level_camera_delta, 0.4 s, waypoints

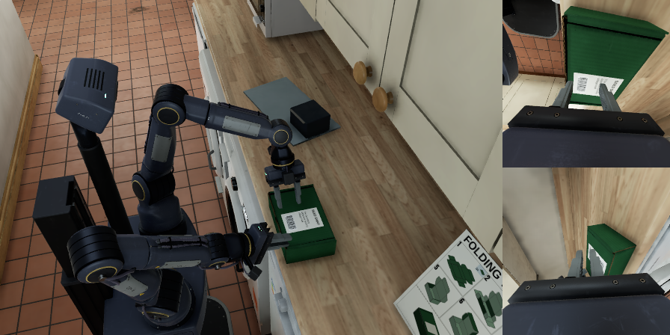R 47 1014 760, 82 40 41, -36 91 -18, 12. L 68 1045 928, 12 93 -35, 96 -2 26, 49. Base. Camera 1164, -3 69 72, 100 5 0

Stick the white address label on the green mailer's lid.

R499500500 L454480581473482488501 B500500500
